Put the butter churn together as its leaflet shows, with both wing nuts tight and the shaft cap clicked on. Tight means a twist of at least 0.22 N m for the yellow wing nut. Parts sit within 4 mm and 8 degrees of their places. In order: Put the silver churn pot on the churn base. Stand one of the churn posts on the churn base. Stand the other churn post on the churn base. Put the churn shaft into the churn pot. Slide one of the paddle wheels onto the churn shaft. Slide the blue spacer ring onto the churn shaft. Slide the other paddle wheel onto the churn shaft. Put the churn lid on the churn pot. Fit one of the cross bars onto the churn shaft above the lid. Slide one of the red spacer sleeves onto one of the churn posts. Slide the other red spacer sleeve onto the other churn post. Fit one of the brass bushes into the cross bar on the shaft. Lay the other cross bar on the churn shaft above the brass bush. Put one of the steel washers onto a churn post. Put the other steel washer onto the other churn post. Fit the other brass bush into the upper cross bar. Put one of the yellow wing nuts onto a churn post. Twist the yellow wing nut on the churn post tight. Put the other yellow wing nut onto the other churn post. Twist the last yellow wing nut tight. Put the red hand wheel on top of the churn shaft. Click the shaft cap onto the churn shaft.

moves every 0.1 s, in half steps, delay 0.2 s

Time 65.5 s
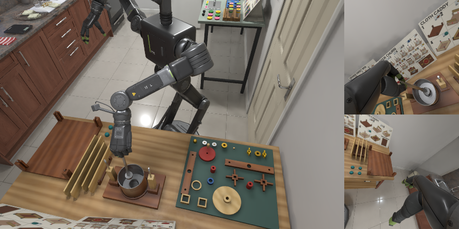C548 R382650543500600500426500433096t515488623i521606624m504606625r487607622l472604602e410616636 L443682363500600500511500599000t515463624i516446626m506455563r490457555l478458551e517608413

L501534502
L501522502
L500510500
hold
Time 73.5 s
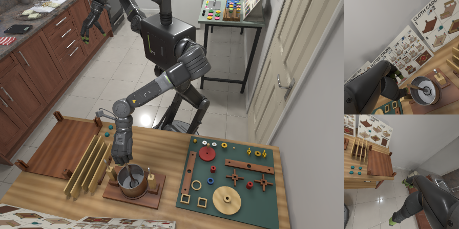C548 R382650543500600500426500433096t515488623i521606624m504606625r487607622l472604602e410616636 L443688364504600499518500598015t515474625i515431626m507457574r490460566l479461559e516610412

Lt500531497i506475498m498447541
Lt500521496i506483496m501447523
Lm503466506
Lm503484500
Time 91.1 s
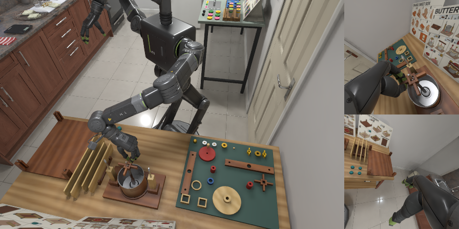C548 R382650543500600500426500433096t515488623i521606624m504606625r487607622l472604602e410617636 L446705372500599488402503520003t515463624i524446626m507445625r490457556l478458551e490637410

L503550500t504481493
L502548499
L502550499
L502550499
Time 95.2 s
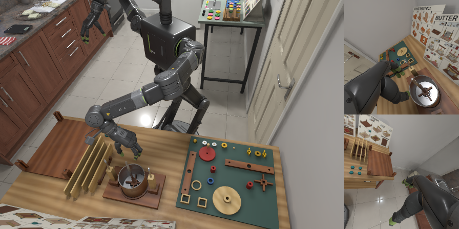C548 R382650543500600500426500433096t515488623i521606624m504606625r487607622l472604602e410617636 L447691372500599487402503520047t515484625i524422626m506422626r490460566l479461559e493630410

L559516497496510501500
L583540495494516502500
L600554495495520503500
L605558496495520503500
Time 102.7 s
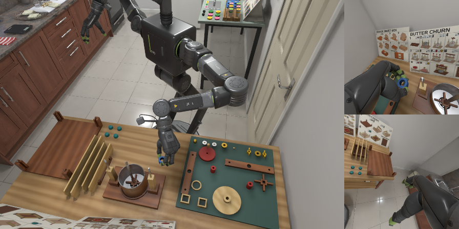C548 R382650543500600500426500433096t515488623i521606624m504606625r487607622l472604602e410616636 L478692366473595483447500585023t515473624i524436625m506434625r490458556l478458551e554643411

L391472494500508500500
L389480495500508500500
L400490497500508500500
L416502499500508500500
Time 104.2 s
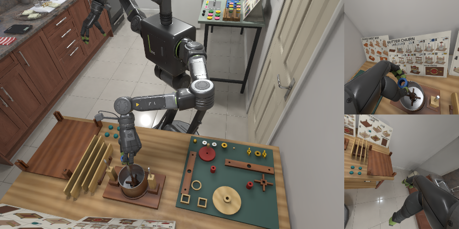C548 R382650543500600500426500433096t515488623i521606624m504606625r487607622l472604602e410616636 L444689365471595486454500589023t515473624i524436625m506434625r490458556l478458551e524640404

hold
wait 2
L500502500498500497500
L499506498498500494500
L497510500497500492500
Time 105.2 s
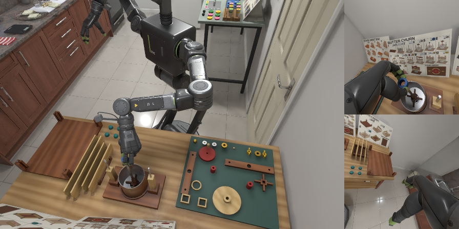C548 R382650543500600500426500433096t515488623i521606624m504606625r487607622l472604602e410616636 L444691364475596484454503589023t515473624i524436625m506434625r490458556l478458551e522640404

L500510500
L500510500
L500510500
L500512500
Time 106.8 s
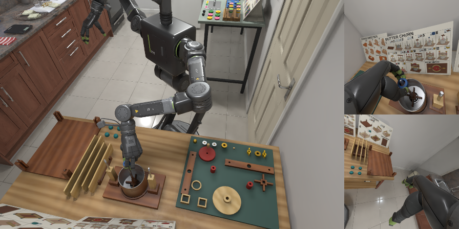C548 R382650543500600500426500433096t515488623i521606624m504606625r487607622l472604602e410616636 L444699364476596484455504589023t515474624i523437625m506434625r490457556l478458551e522643404

L500546500
L502550499
L500552500
L500552500e493516500
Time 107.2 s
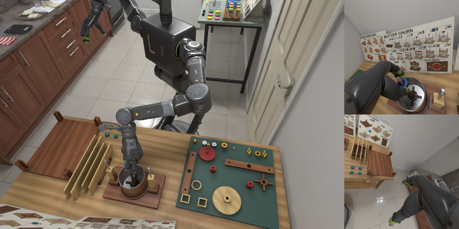C548 R382650543500600500426500433096t515488623i521606624m504606625r487607622l472604602e410616636 L444707364476596484455504589023t515474624i523437625m506434625r490457556l478458551e521646404

L500552500
L500552500
L500552500
L500552500
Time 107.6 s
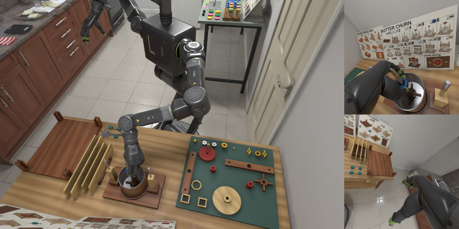C548 R382650543500600500426500433096t515488623i521606624m504606625r487607622l472604602e410617636 L444718364476596484455504589023t515474624i523437625m506434625r490457556l478458551e519650404

L502546499
L500538500
L500522500
L500508500
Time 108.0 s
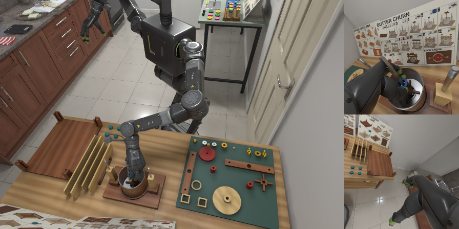C548 R382650542500600500426500433096t515488623i521606624m504606625r487607622l472604602e410617636 L444728364476596484455504589023t515474624i523437625m506434625r490457556l478458551e517655404

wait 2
Lt500494499i500503499m500503499
Lt500499500i500501500m500501500
Lt500501500i500499500m500499500
L500498500t500501500i500498500m500498500
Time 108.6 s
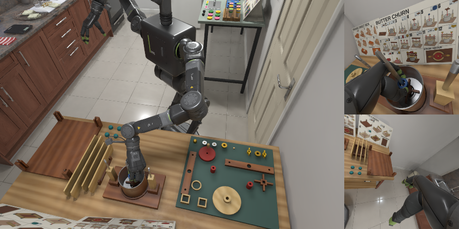C548 R382650543500600500426500433096t515488623i521606624m504606625r487607622l472604602e410617636 L444728364476596484455504589024t515475625i524437625m506434625r490457556l478458551e517655404

Lt500502500i500497500m500497500
Lt500502500i500497500m500497500
Lt500507500i500490500m500492500r500502503l500501503
Lt500505500m500494500r500503504
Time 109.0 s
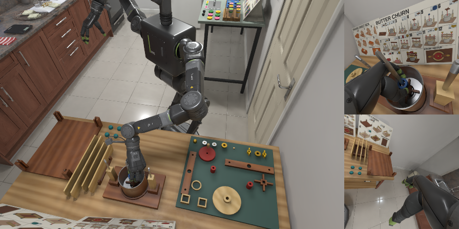C548 R382650543500600500426500433096t515488623i521606624m504606625r487607622l472604602e410617636 L444728364476596484455504589029t515477625i524434626m506431625r490457556l478458551e517655404

Lr500502506l501502506
Ll500501503
Lr500500503
Lr500500502l500500502
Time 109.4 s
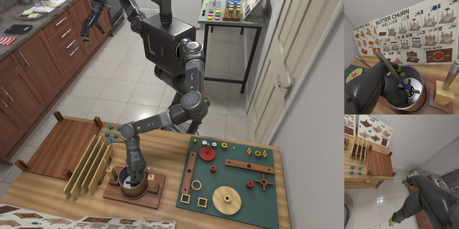C548 R382650543500600500426500433096t515488623i521606624m504606625r487607622l472604602e410617636 L444728364476596484455504589041t515481625i524425626m506425625r490460562l478460556e517655404

Lr500500502
Lr500500502
Lr500500502l501500502
L500498500r500500502
L500486500
L500468500e503478498
L502438499
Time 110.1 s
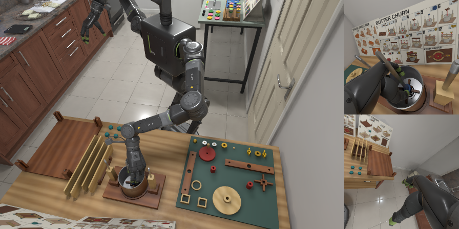C548 R382650543500600500426500433096t515488623i521606624m504606625r487607622l472604602e410617636 L444728364476596484455504589042t515482625i524425626m506425625r490460566l479461559e517655404

L502408499
L500386500
L501376502e519450499
L501378502e516448501
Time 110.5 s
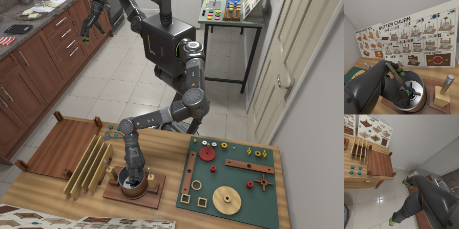C548 R382650542500600500426500433096t515488623i521606624m504606625r487607622l472604602e410617636 L444715364476596484455504589042t515482625i524425626m506425625r490460566l479461559e520648404

L502382499e514452502
L513402498e517462503
L530426498502502499500
L560448499503506498500
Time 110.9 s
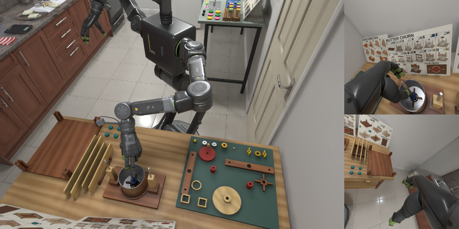C548 R382650543500600500426500433096t515488623i521606624m504606625r487607622l472604602e410616636 L444691364475596484455504589042t515482625i524425626m506425625r490460566l479461559e523639404

L591458497503512498500
L611464497502514496500
L618464497500514497500
L619466499502514496500
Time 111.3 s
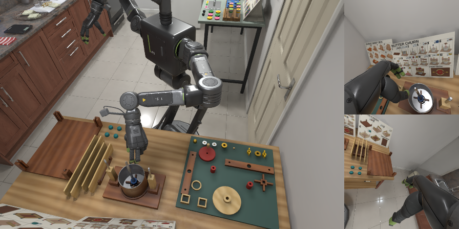C548 R382650542500600500426500433096t515488623i521606624m504606625r487607622l472604602e410616636 L460680364476596487461503592042t515482625i524425626m506425625r490460566l479461559e540637406

L619464499502514496500
L616464498502514496500
L616464498502514496500
L617464496502514496500
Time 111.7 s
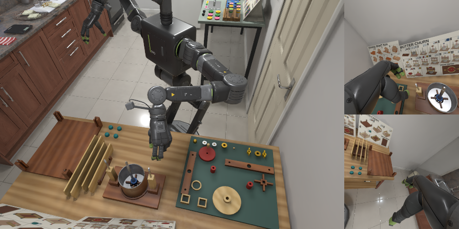C548 R382650543500600500426500433096t515488623i521606624m504606625r487607622l472604602e410616636 L481674364477597489469503595042t515482625i524425626m506425625r490460566l479461559e562641415

L618464497502514496500
L615464497502514496500
L615466497502514496500e556540558
L615464497502514496500e547538552
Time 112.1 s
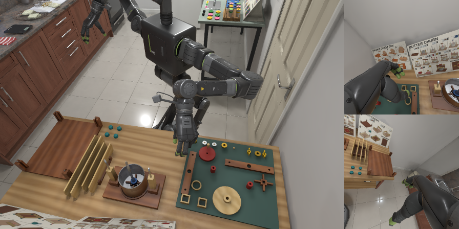C548 R382650543500600500426500433096t515488623i521606624m504606625r487607622l472604602e410616636 L504667364478597493478503598042t515482625i524425626m506425625r490460566l479461559e578647427

L615466497502514496500e540538550
L615464497502514496500
L615464497502514496500
L590470500500512497500
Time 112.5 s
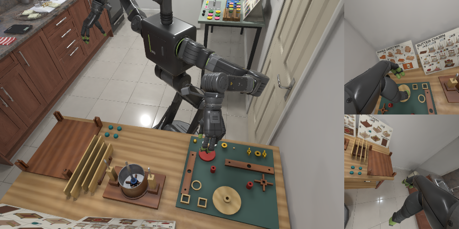C548 R382650543500600500426500433096t515488623i521606624m504606625r487607622l472604602e410616636 L528661364479598496488502599042t515482625i524425626m506425625r490460566l479461559e586654437

L547484501
hold
L496498498500500497500
hold
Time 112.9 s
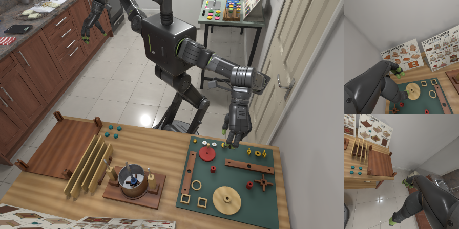C548 R383650543500600500426500433096t515488623i521606624m504606625r487607622l472604602e410616636 L543656364480598497494502600042t515482625i524425626m506425625r490460566l479461559e588656440

hold
hold
hold
L496498501
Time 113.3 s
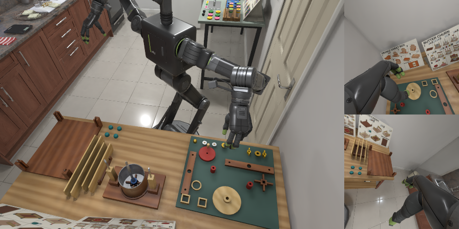C548 R382650542500600500426500433096t515488623i521606624m504606625r487607622l472604602e410616636 L543656364481598498494501600042t515482625i524425626m506425625r490460566l479461559e588656440

hold
hold
hold
hold
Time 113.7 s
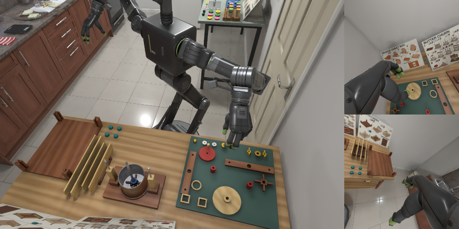C548 R382650543500600500426500433096t515488623i521606624m504606625r487607622l472604602e410616636 L543656364481598497494501600042t515482625i524425626m506425625r490460566l479461559e588656440

L540486498500506500500
L584472497500512497500
L615464497500516497500e504512509
L616462498500516497500
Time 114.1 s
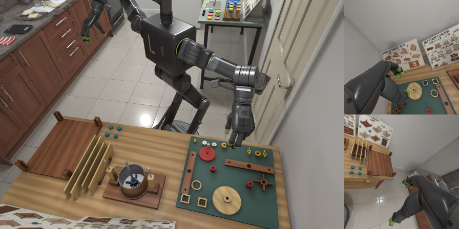C548 R382650543500600500426500433096t515488623i521606624m504606625r487607622l472604602e410616636 L550654364482598498498501600042t515482625i524425626m506425625r490460566l479461559e589656441

L616462498500514497500
L614462498501514494500
L614462498500514493500
L614462498500514493500
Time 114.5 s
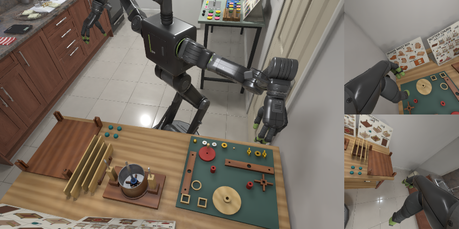C548 R383650543500600500426500433096t515488623i521606624m504606625r487607622l472604602e410616636 L577646363483599501509501600042t515482625i524425626m506425625r490460566l479461559e588655440

L602466499499512496500
L589470498499510496500e463458451
L578474499499508496500e447450439
L560480499501508494500e441444441
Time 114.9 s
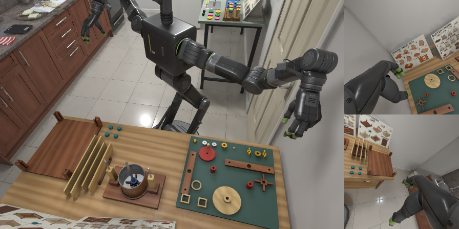C548 R383650543500600500426500433096t515488623i521606624m504606625r487607622l472604602e410616636 L595640363485599501517501599042t515482625i524425626m506425625r490460566l479461559e583648433

L545486498e446438455
L538490498502504496500
L533496501501506494500
L527512503
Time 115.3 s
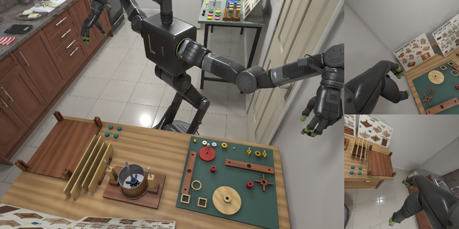C548 R382650542500600500426500433096t515488623i521606624m504606625r487607622l472604602e410616636 L607638363485599502522501598042t515482625i524425626m506425625r490460566l479461559e573636423

L520532501
L510546497
L503546498
L498544501
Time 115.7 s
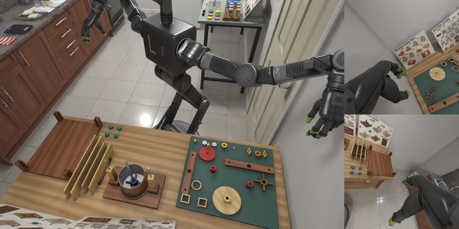C548 R383650543500600500426500433096t515488623i521606624m504606625r487607622l472604602e410616636 L611644363488599503523500597042t515482625i524425626m506425625r490460566l479461559e574636424

L497540502
L495550503e549552551
L496570501e548556561
L497594502
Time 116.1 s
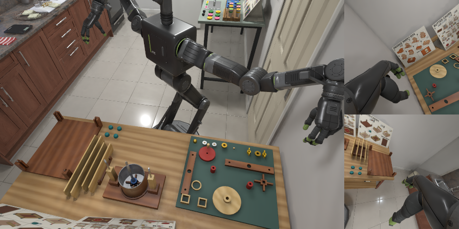C548 R382650543500600500426500433096t515488623i521606624m504606625r487607622l472604602e410616636 L611653363489599503523500597042t515482625i524425626m506425625r490460566l479461559e582648431

L494610499
L494620499
L493624497
L494624499
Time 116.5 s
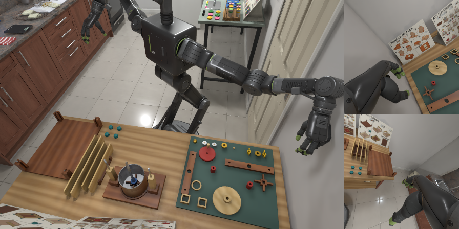C548 R383650543500600500426500433096t515488623i521606624m504606625r487607622l472604602e410616636 L611674363489599503523499597042t515482625i524425626m506425625r490460566l479461559e589661442

L493622500
L494622499e489562520
L494622499
L496622498
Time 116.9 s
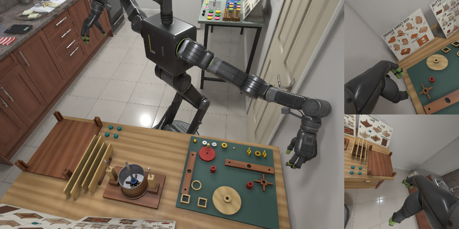C548 R382650543500600500426500433096t515488623i521606624m504606625r487607622l472604602e410616636 L611701363488599503523500597042t515482625i524425626m506425625r490460566l479461559e589673449

L497622500
L497620500
L497618502
L496614501
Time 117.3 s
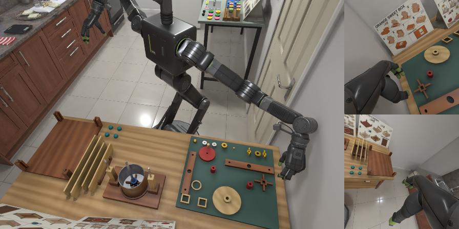C548 R382650543500600500426500433096t515488623i521606624m504606625r487607622l472604602e410616636 L611726363488599503523500597042t515482625i524425626m506425625r490460566l479461559e585682450

L497592500
L497564500
L497532500
hold
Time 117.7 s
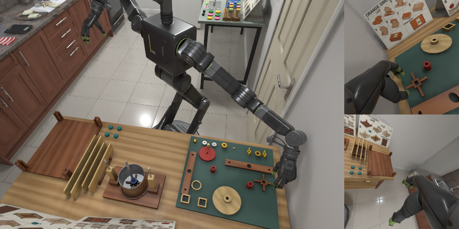C548 R382650542500600500426500433096t515488623i521606624m504606625r487607622l472604602e410616636 L611743363488599503523500597042t515482625i524425626m506425625r490460566l479461559e581686447

hold
hold
hold
L498508501500502500500t500497500i500503500m500502501
L500520500t500494500i500506500m500504501
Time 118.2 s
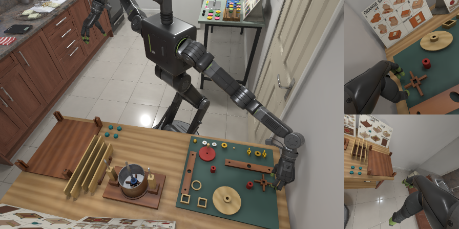C548 R382650543500600500426500433096t515488623i521606624m504606625r487607622l472604602e410616636 L611744363488599503523500597042t515482625i524425626m506425625r490460566l479461559e581686447

L500532500m500505500
L500536500502500499500t500495500i500505500m500506500
L498532501t500496499m500503499
L497524500t501492498i499504499m500504499r500500498l500500499
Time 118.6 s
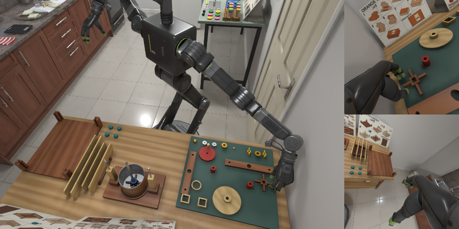C548 R382650542500600500426500433096t515488623i521606624m504606625r487607622l472604602e410616636 L611750363488599503524500597029t515475625i524431626m506431626r490460566l479461559e579685443

Lt500499500i500502500m500501500r500501500l500501500
Li501500500
L498498501i500499501r500500501l500500501
Li500499500m501499500
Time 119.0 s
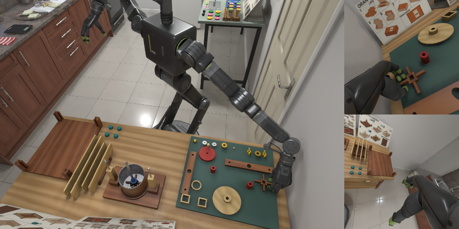C548 R382650543500600500426500433096t515488623i521606624m504606625r487607622l472604602e410616636 L611753363488599503524500597026t515473624i524433626m506433625r490460566l479461559e578684441

hold
Lt500495500i500507500m500505500
Li500505500m500504500
Lt500495500i500506500m500505500
Lt500495500i500507500m500505500
Lt500496500i500506500
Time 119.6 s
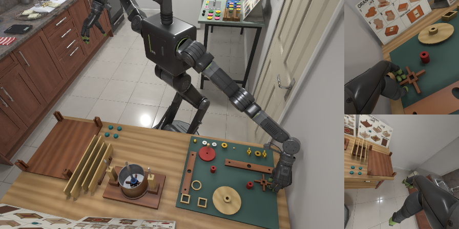C548 R382650543500600500426500433096t515488623i521606624m504606625r487607622l472604602e410616636 L611753363488599503524500597017t515469624i524438626m506436625r490460566l479461560e578684441

Lt500495500i500507500m500504501
Lt500495500i500507499m500504500
Lt500499500i500502499m500505500
Lm500505500
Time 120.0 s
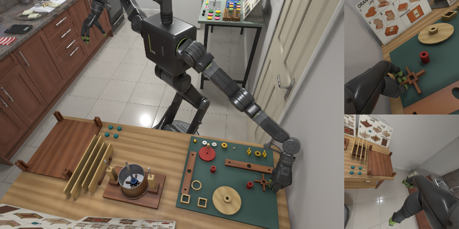C548 R382650543500600500426500433096t515488623i521606624m504606625r487607622l472604602e410616636 L611753363488599503524500597007t515465625i524444626m506441625r490460566l479461560e578684441

Lt501494498i499504499m500501499
Lt501485495i498508498m500502498r500500497l500500498
Lt502479493i497511497m499505497l501500497
Lt502479493i497511496m499507497r500500497
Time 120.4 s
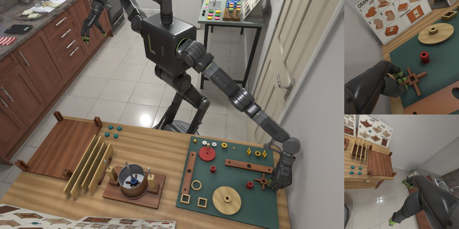C548 R382650543500600500426500433096t515488623i521606624m504606625r487607622l472604602e410616636 L611753363488599503524500597005t515465625i524446626m507444625r490460566l479461560e578684441

Lr500500497l501499497
Lt503481493m500508496r500500497
Lr500500497l500500498
Lr500500497l500500498
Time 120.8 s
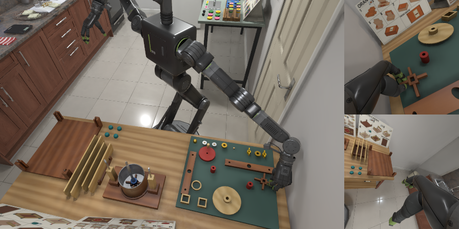C548 R382650543500600500426500433096t515488623i521606624m504606625r487607622l472604602e410616636 L611753364488599503524500597003t514463625i524446626m506444625r490460562l479460555e578684441

L497494500
L497478500r500499497l500499498
L497454500
L497420500
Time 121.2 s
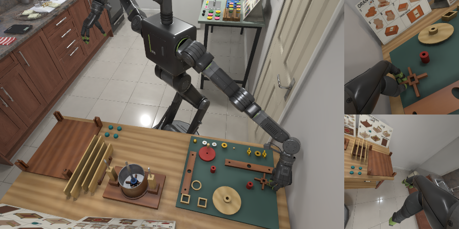C548 R382650543500600500426500433096t515488623i521606624m504606625r487607622l472604602e410616636 L611752363488599504524499597003t514463625i524446626m507444625r490460559l479460554e578685442

L498396501r499499499l500499498
L496378501
L496376501
L496374498r500499499
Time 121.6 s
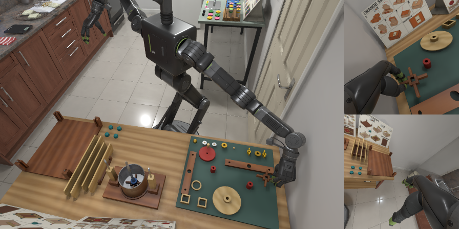C548 R383650543500600500426500433096t515488623i521606624m504606625r487607622l472604602e410616636 L611737363488599503524500597003t514463625i524446626m507444625r490459557l478459552e583684449

L497376500
L497376500
L497376500
L496376501
